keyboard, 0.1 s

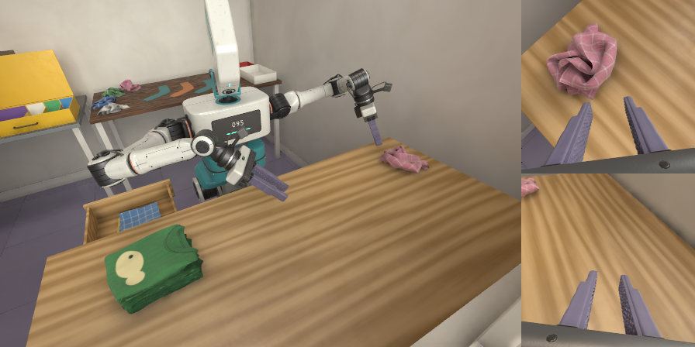R 36 478 566, 78 61 -10, -13 0 -99, 33. L 443 517 914, 42 90 -10, -21 -1 -98, 47. Base. Camera 1450, -3 59 81, 100 6 0

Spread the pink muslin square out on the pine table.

L> d7 f5 w5 q1 j1
